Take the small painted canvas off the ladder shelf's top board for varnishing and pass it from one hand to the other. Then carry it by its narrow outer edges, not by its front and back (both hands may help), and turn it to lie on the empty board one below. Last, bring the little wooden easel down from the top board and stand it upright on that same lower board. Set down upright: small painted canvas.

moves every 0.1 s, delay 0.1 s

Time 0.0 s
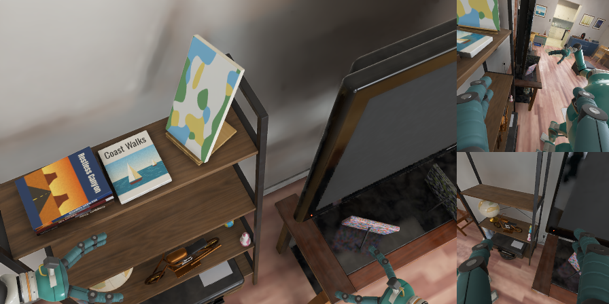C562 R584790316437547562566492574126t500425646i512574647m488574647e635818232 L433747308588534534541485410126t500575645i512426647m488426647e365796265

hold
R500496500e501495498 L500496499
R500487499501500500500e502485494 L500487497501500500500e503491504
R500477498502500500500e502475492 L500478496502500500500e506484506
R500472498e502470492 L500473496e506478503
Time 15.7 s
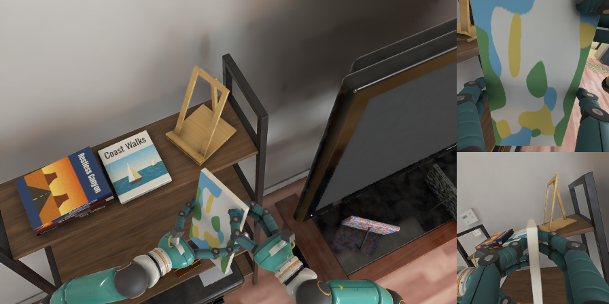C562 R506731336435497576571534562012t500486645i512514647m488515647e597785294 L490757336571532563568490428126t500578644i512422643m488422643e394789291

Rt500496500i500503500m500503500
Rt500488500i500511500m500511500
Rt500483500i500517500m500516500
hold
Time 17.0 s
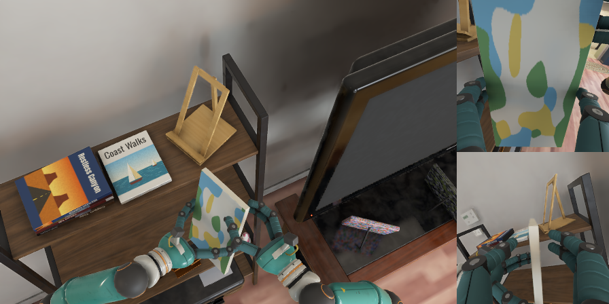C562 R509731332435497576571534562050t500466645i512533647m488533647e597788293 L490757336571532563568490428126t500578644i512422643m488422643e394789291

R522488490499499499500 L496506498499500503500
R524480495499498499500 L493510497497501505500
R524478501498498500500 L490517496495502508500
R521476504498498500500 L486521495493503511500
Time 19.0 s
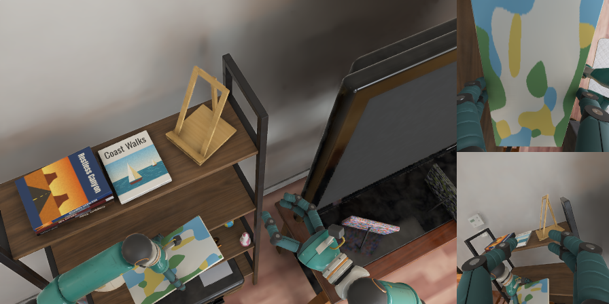C562 R526716331432501574569535563050t500466645i512533647m488533647e607777290 L456817328515599508550499413126t500578644i512422643m488422643e387782287

L481523515494502510500e505493507
L481516522496502507500e508498507
L481508528498502505500
L480504533499501503500
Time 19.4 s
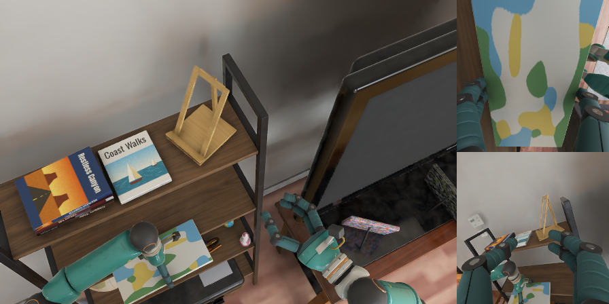C562 R526715331432501574569535563050t500466645i512533647m488533647e607777290 L447826336502600499546498411126t500578644i512422643m488422643e389780290

L481501536
L483501535
L485502531
L489503523
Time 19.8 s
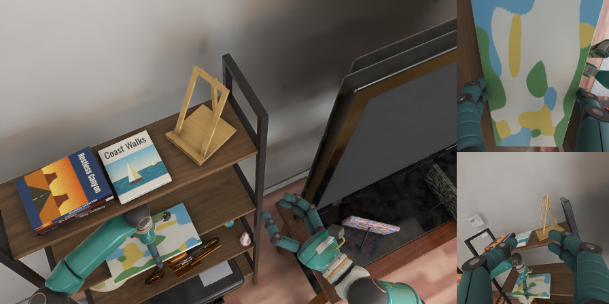C562 R526716331432501574569535563050t500466645i512533647m488533647e607777290 L440827349500600498546498411126t500578644i512422643m488422643e393778293

L492503517
L495503511
L497502506
hold
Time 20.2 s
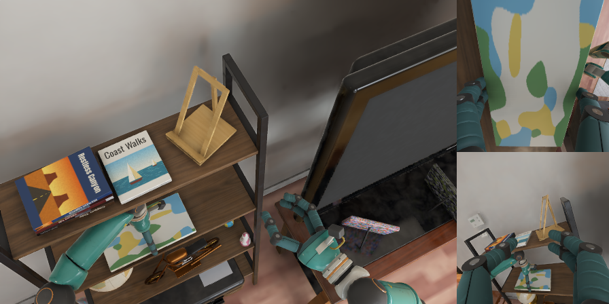C562 R526716331432501574569535563050t500466645i512533647m488533647e607777290 L436829357500600498546498411126t500578644i512422643m488422643e396778295

hold
hold
L500501500500501500500
L500503500
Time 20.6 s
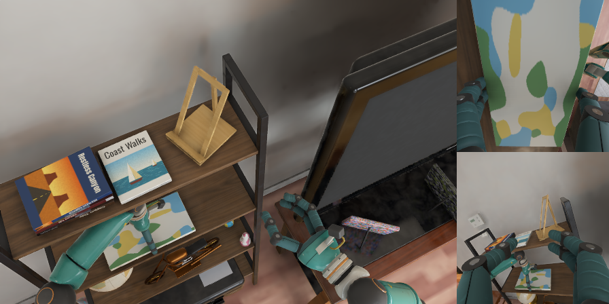C562 R526716331432501574569535563050t500466645i512533647m488533647e607777290 L435829357500600498546498411126t500578644i512422643m488422643e396778295

L500504500
L500505500
L500505500
L500504500
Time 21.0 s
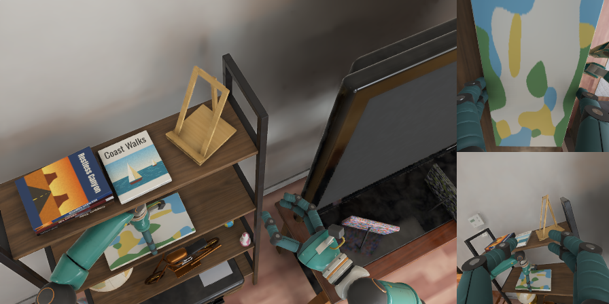C562 R526716331432501574569535563050t500466645i512533647m488533647e607777290 L435831358500600498545498411126t500578643i512422643m488422643e396779295

L500504500500501501500
L500506499
L500500500500500500500
hold
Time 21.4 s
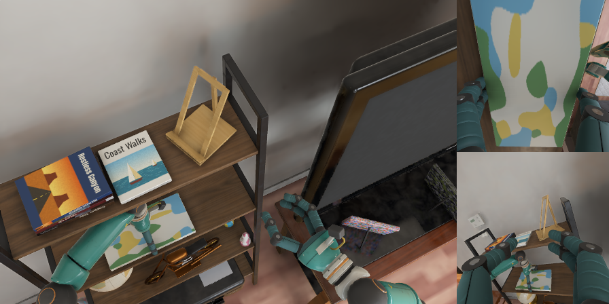C562 R526716331432501574569535563050t500466645i512533647m488533647e607777289 L435831358500600498545498411126t500578643i512422643m488422643e397779295

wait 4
Lt500489504i500508503m500508503
Lt500499500i500500501m500500501
Lt500501499i500498499m500498499
Lt500503498i500498498m500498498
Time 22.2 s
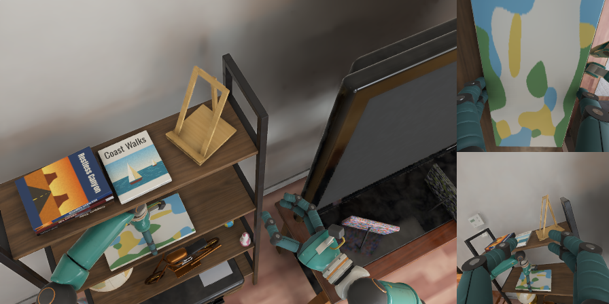C562 R526716331432501574569535563050t500466645i512533647m488533647e607777290 L436831358500600498545498411126t500579643i512420643m488420643e396779295

Lt500504498i500497497m500497497
Lt500510493i500492494m500492494
Lt500510493i500491494m500491494
Lt500507495i500495497m500495497
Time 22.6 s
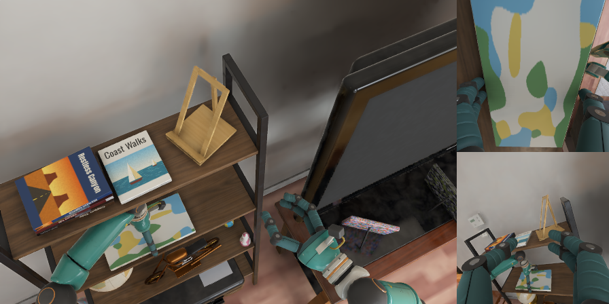C562 R526716331432501574569535563050t500466645i512533647m488533647e607777290 L435831358500600498545498411126t500586638i512415639m488415639e396779295

Li500498499m500498499
R500500500
Lt500500501
hold
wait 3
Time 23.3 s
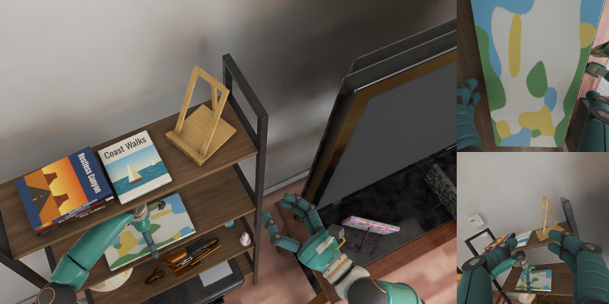C562 R526716331432501574569535563050t500466645i512533647m488533647e607777290 L435831358500600498545498411126t500591636i512411637m488411637e396779295

L500498499
L501495499
L502492498501500500500
L505491496502500499500
L511491490505499498500
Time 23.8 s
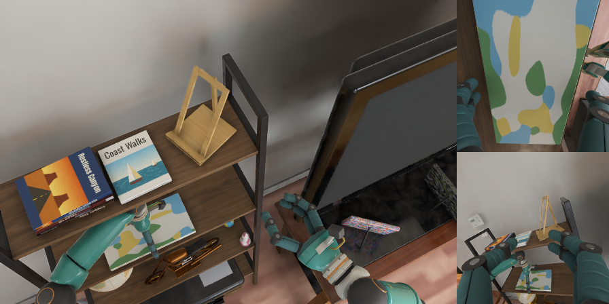C562 R526716331432501574569535563050t500466645i512533647m488533647e607777290 L436829357500600499545499411126t500591636i512411637m488411637e395778295

L518492483508499497500
L526493477510499496500
L531493474511498494500t500493505i500503503m500503503
L533487475511498493500t500486509i500511508m500511508
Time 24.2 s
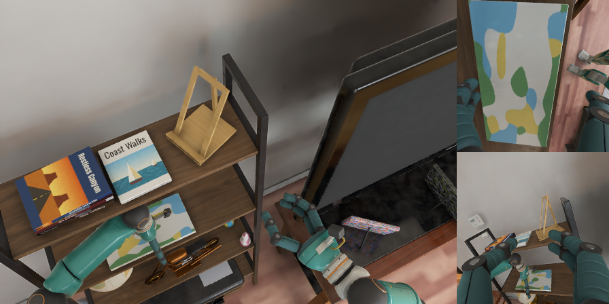C562 R526716331432501574569535563050t500466645i512533647m488533647e607777290 L444825351504599510546507412126t500591636i512411637m488411637e391779291

L533480479510498493500t500491506i500512508m500512508
L531471484508498493500t500493504i500506504m500506504
L529463489505498493500t500496502i500506503m500506503
L527458493503497494500t500495502
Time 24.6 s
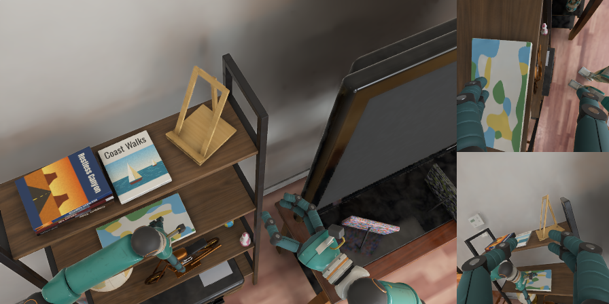C562 R526716331432501574569535563050t500466645i512533647m488533647e607777290 L460814341514595527551517416126t500579644i512421644m488421644e389777290

L527455495502497494500t500499500
L526454496502498493500t500497501i500504502m500504502
L525453496502498493500t500488504i500511504m500511504
L526453496502498493500t500497501i500503501m500503501
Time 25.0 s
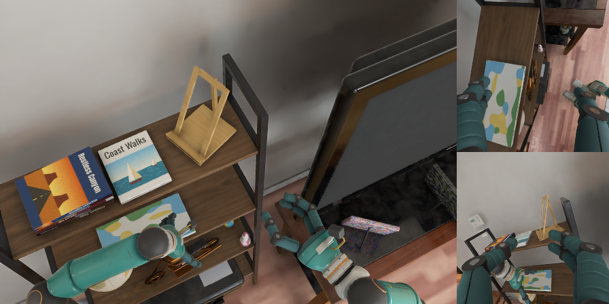C562 R526716331432501574569535563050t500466645i512533647m488533647e607777290 L472794339522592532556515418126t500575645i512426646m488426646e396769296

L526454496502498494500t500504499i500497499m500497499e522482513
L526454496502497494500
L526454495502497493500e518471509
L525455495502498493500e515465506
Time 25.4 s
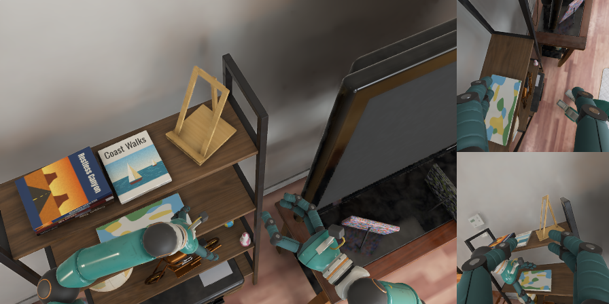C562 R526716331432501574569535563050t500466645i512533647m488533647e607777289 L483773337529589536560512421126t500575645i512426646m488426646e405759302

L524455496503498494500
L521455500503498494500
L517458506503497493500
L509462514504497492500
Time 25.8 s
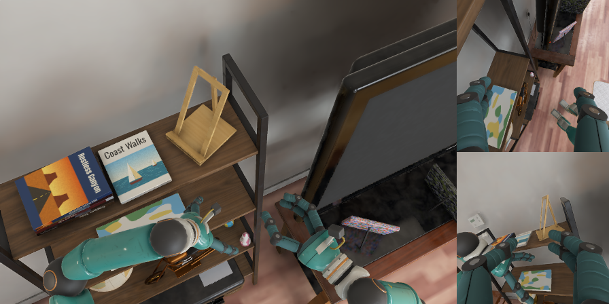C562 R526716331432501574569535563050t500466645i512533647m488533647e607777290 L493753337536584540564509423126t500576645i512425646m488425646e413747304

L500466523505498492500
L492470532505498492500
L486473538505497492500
L483475542506497492500
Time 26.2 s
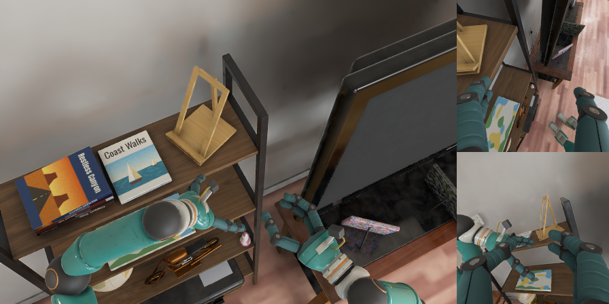C562 R526716331432501574569535563050t500466645i512533647m488533647e607777290 L493739348544576547567506426126t500576645i512425646m488425646e413743303

L481475543507497491500
L481475543506497491500
L481476544506497492500
L483476542506498492500
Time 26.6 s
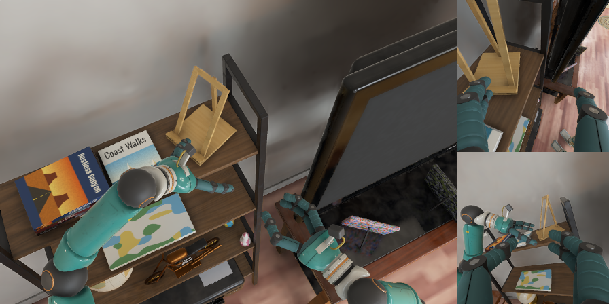C562 R526716331432501574569535563050t500466645i512533647m488533647e607777290 L484727367551566555571503430126t500576645i512425646m488425646e413741302

L483477540506498492500
L485480534505497493500
L489485526504497495500
L492489519504498497500
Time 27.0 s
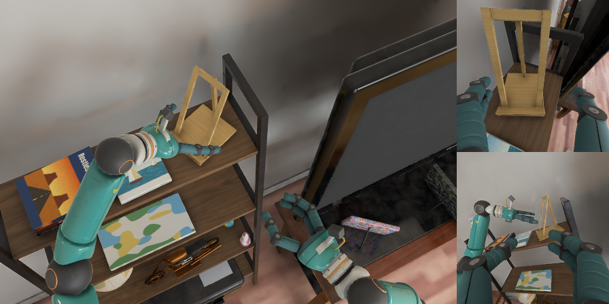C562 R526716331432501574569535563050t500466645i512533647m488533647e607777290 L477718384556556561573500432126t500576645i512425646m488425646e417738303

L495494512502499498500
L498497505
hold
L500500500501500500500
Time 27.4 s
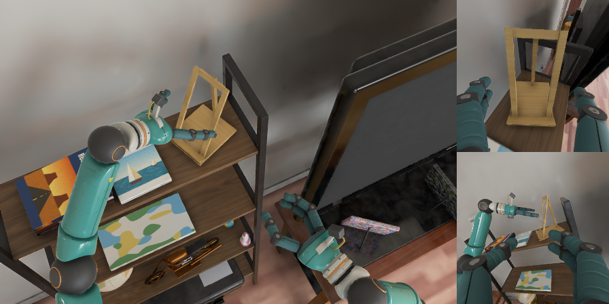C562 R526716331432501574569535563050t500466645i512533647m488533647e607777290 L476715388557553563574500433126t500576645i512425646m488425646e419736303

hold
Lt500499500i500501500m500501500
L502501502
L504503503500500499500
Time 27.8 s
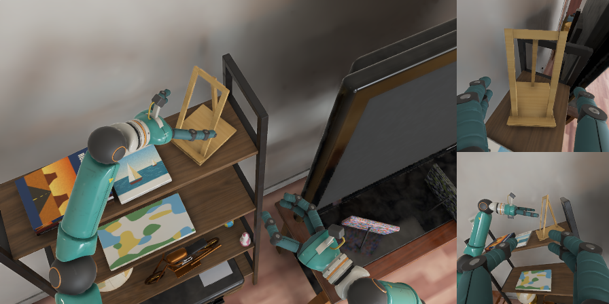C562 R526716331432501574569535563050t500466645i512533647m488533647e607777290 L476715388557552563574500433126t500576645i512426646m488426646e419737303

L507505506
L508507509501500499500
L510508511
L512510512501500499500
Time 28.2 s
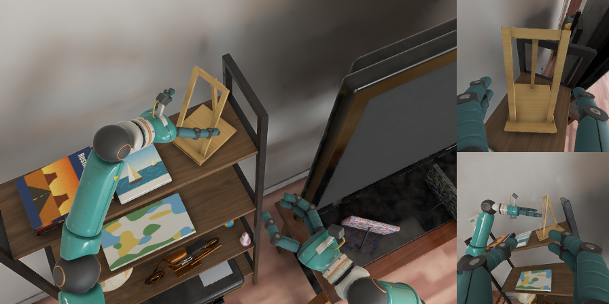C562 R526716331432501574569535563050t500466645i512533647m488533647e607777290 L479718391558551564574500433126t500575645i512426646m488426646e422738304

L511508511
L508507508t500495500i500505500m500505500
L505504505t500494500i500506500m500506500
L503502504t500495500i500505500m500505500
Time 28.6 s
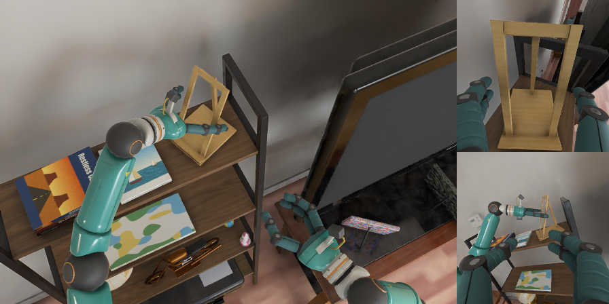C562 R526716331432501574569535563050t500466645i512533647m488533647e607777290 L483721396558550564574500433126t500572645i512429647m488429647e425739305

Lt500497501i500503501m500503501
Lt500490503i500508502m500508502
Lt500497500i500504500m500504500
Lt500498499i500503499m500503499
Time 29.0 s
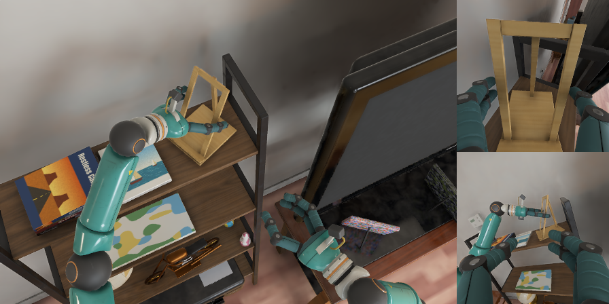C562 R526716331432501574569535563050t500466645i512533647m488533647e607777290 L484721396558550564574500433111t500565647i512436648m488436648e426739305

Lt500500498i500501499m500501499
L500501500t500498499
Lt500497501i500503501m500503501
L500500500t500490502i500509501m500509501
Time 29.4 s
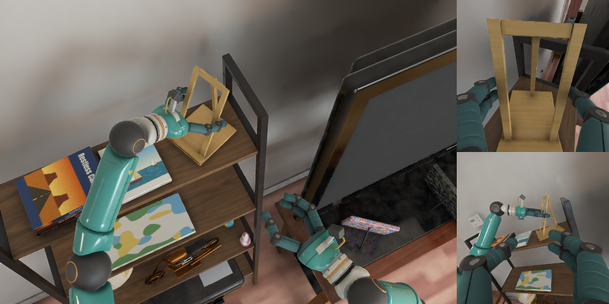C562 R526716331432501574569535563050t500466645i512533647m488533647e607777290 L484722396558550564574500433108t500563646i512438647m488438647e426739305

Lt500497500i500502500m500502500
Lt500491501i500506501m500506501
Lt500482501i500512501m500513501
Lt500477501i500517502m500517502
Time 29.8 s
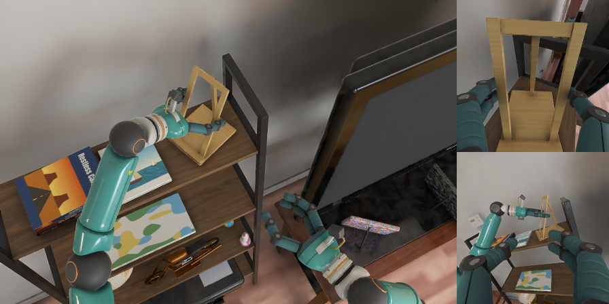C562 R526716331432501574569535563050t500466645i512533647m488533647e607777290 L483722397558550564574500433100t500559646i512442647m488442647e426739305

Li500517501m500517501
Lt500477500i500519501m500520501
hold
Lm500519501
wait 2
L500497500
L500494499
L501491495500501500500
